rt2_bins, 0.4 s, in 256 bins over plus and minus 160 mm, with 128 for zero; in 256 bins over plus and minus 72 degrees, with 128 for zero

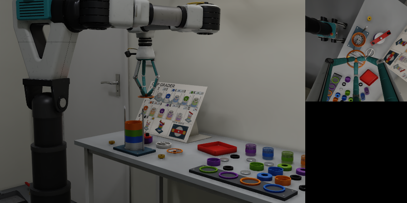R 482 -131 1067, 0 0 -100, 93 -37 0, 8, tips 0 -10 199, 8 5 199, -11 6 199. Base. Camera -1041 -951 1283, 88 45 -14, 46 -89 -1

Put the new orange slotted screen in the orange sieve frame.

0 131 162 94 128 129 130 255 128 128 128 128 128 128 128 128 128 128 128 128
